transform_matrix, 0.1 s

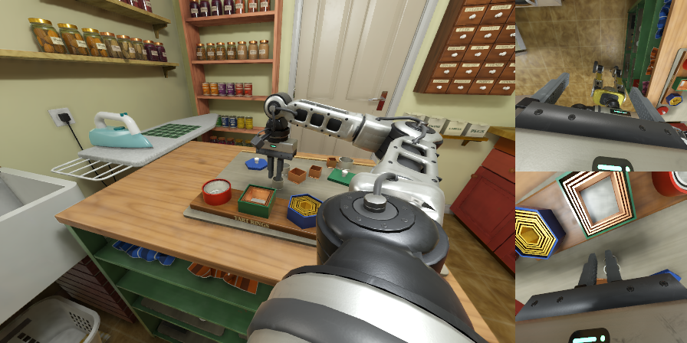R 279 -510 106, 0 -1 -100, 100 5 0, 16. L 366 169 456, 0 0 -100, 0 -100 0, 110. Base. Head -59 30. Camera 86 -78 386, 44 -75 -49, -86 -51 0
right matrix: -0.050 0.999 -0.001 0.279 0.999 0.050 -0.010 -0.510 -0.010 -0.002 -1.000 0.106; gripper: 0.016
left matrix: 1.000 0.002 0.002 0.366 0.002 -1.000 -0.002 0.169 0.002 0.002 -1.000 0.456; gripper: 0.110
base: 0.000 0.000 0.000
head: -1.034 0.517

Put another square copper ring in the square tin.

right matrix: 0.064 0.998 -0.008 0.269 0.998 -0.064 -0.011 -0.565 -0.012 -0.007 -1.000 0.100
left matrix: 1.000 0.002 0.002 0.366 0.002 -1.000 -0.001 0.169 0.002 0.001 -1.000 0.456
head: -1.033 0.517
